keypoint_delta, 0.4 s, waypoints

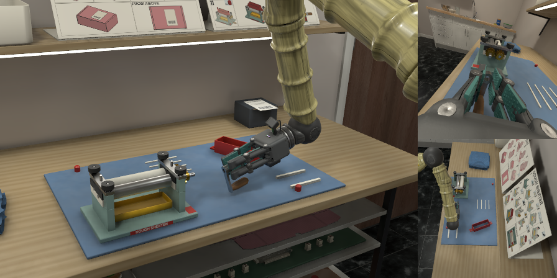R 71 473 1026, -83 28 -48, -49 6 87, 17. Base. Camera 562, 1 37 93, 100 -3 0

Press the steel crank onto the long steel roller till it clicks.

R443535471488436502495431489 B500500500
